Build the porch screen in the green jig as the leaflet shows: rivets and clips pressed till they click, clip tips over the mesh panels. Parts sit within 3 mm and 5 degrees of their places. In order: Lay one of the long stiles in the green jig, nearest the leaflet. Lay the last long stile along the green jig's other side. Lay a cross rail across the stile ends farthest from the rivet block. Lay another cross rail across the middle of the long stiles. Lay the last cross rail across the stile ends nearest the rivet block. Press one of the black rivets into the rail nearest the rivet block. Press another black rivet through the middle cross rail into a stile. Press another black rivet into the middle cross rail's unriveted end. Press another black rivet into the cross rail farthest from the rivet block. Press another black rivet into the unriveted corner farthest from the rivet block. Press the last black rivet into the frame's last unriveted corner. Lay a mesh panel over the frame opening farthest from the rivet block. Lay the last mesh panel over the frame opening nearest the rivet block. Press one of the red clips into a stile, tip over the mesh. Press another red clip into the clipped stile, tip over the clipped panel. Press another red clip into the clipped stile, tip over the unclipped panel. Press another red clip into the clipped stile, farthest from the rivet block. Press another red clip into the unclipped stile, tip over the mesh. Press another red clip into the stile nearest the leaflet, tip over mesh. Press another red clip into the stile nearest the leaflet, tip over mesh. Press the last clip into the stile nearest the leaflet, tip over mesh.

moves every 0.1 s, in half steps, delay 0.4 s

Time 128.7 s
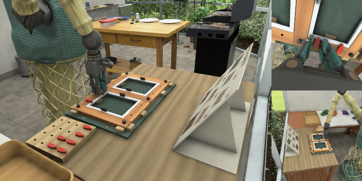C528 R448606454500600500448500415028e400438456

R497502404500498500500
R497500400
R495500399500498500500e451538450
R496500402e454540454
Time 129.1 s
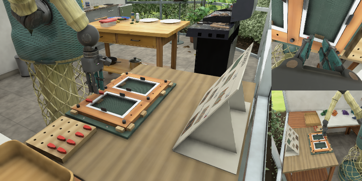C528 R448599442500600500449500414028e388438450

R495500403497498501500e462538461
R498500402497498501500e469536464
R498506407498498499500
R497514415
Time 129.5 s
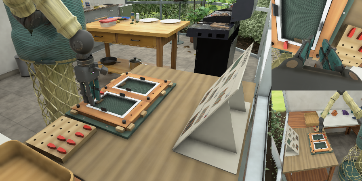C528 R446600420500600501450501414028e376446438

R496516438
R499510463
R501504487
R501500498
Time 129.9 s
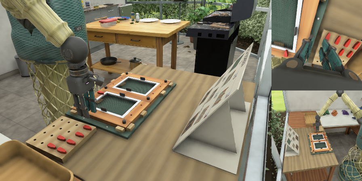C528 R445601399500600501451501413028e368455429

hold
hold
R501512503
R501524503
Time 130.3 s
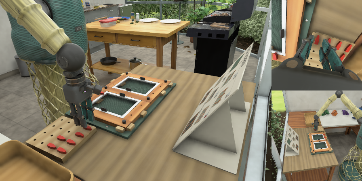C528 R445603391500600500451500413028e367460426

R501528503e510518491
R499526502e507518492
R500516500e506510496
Re503502499
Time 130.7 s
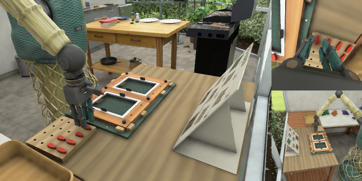C528 R445605391500600500451500413028e368461426

R501498503
R499498502500500500472
hold
hold
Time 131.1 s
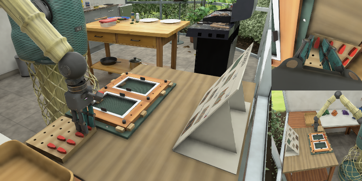C528 R445610391500600500451500413028e370464424

hold
hold
hold
R501476503
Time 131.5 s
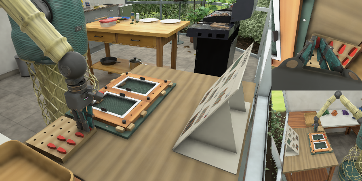C528 R445609391500600500451500413013e370464424

R501456503
R502452512
R503462525e490476513
R510480556e509472521
R517496586e531466530
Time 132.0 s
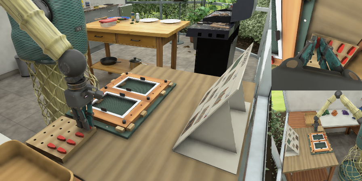C528 R445606391501600500451500413013e369463425

R522500612499502502500e547460538
R524498624
R523498627
R523498627503502499500
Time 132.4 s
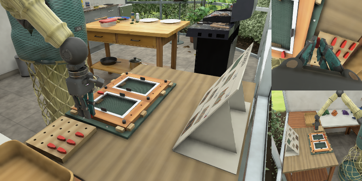C528 R447600400500600500451500413013e368456428

R525500626e562466557
R525500628e566470561
R525500628502502501500e568472568
R525500628e570474573
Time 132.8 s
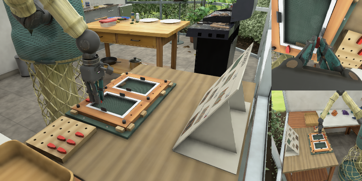C528 R452600427500600499450499413013e381447439

R524504624e572480574
R522510612e568486572
R516510584e552494555
R512504552501502498500e527498530
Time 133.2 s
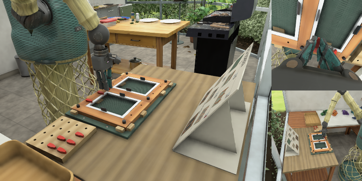C528 R458600455500600499449499414013e397439454

R506502524e510500508
Re502502501
R500500500
hold
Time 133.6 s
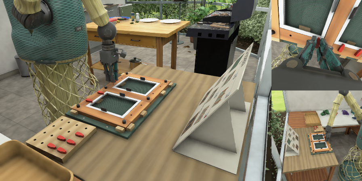C528 R462602475499600499449499414013e412435471

hold
R502510501
R502520501
R502518501
R502510501
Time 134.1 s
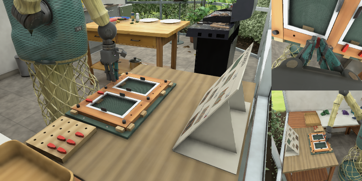C528 R462602478500600500448500415013e414435472

R499506502
R497506501
R500504500
hold
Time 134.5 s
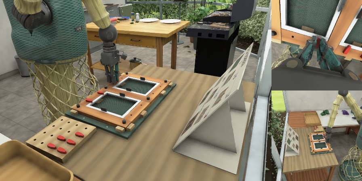C528 R463605478500600500448500415013e417437473

hold
R499506502
R499512502
R500514500
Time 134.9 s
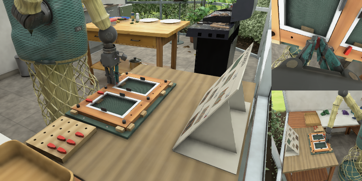C528 R462606478500600500448500415013e418438473

R500516500
R500518500
hold
hold
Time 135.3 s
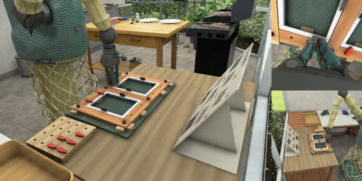C528 R462607478500600500448500415013e419438473

R500510500
R500502500500500500515
hold
hold
hold
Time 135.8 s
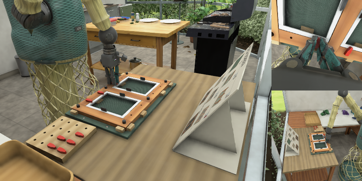C528 R462607478500600500448500415013e419438473

R500494500
R501478498
R498462493
R488462471
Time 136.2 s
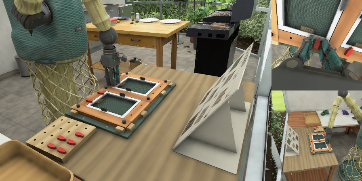C528 R462608478500600500448500415028e419438473

R480470447500498500500
R470486417e430506432
R462496395
R457500386
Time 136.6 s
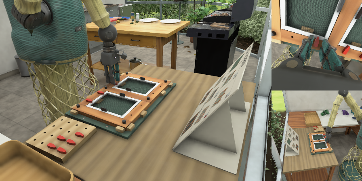C528 R462603477500600499448500415028e415436473

R457500384499498502500
R459498387e418526431
R459498387500498500500
R457500384
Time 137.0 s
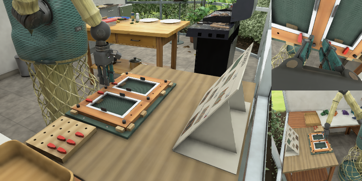C528 R456599460501600500449500414028e399436459

R457500384497498501500
R459498387e431532456
R460498388
R457498384
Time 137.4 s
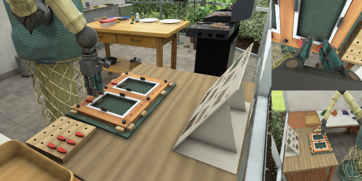C528 R446599435500600501450501413028e380442443

R457500384498498499500e439540465
R460506390e446546463
R462512399499498502500e461546467
R475514428e479536477
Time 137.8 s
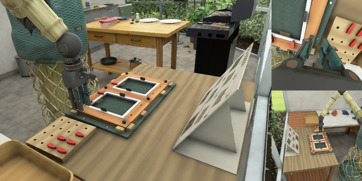C528 R437599409500600500451500413028e363450432

R486514454
R495506481
R499500497
R501496503
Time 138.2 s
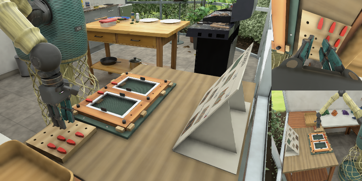C528 R427601385500600501452501412028e351460424

R502498501498500499500
hold
hold
R501510503
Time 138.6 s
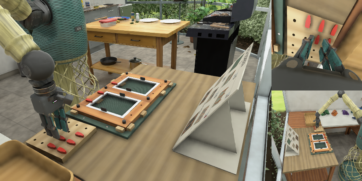C528 R425603379499600501452500412028e350463422

R501522503
R502528501500502500500
R502528501
R500516500
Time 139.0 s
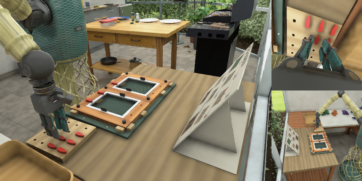C528 R425603378500600500452500412028e350463422

R499504502
hold
R501498503500500500472
hold
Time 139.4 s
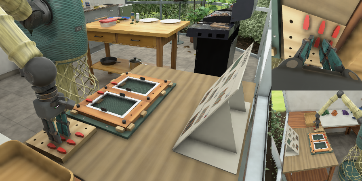C528 R425609378500600500451500413028e353466421

hold
hold
hold
hold
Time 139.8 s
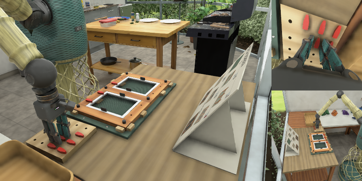C528 R425609378500600500451500413028e353466421

R499478502
R499458502
R503452510e481476514
R509460521e490478513
R520478547e512472518
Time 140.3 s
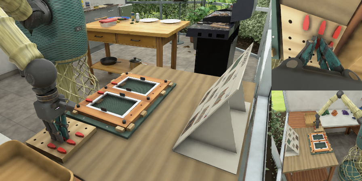C528 R425610378500600500451500413013e353466421

R532494577e534466522
R542498600e549462528
R546498613500502500500e558460532
R545500615e563462536
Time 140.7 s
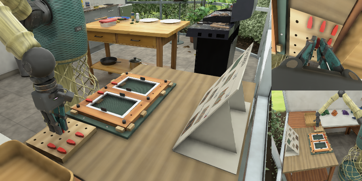C528 R426601380500600500451500413013e350461424

R547500615e566464539
R548500618e571466543
R547498615e572468546
R547498615501502498500e575472549
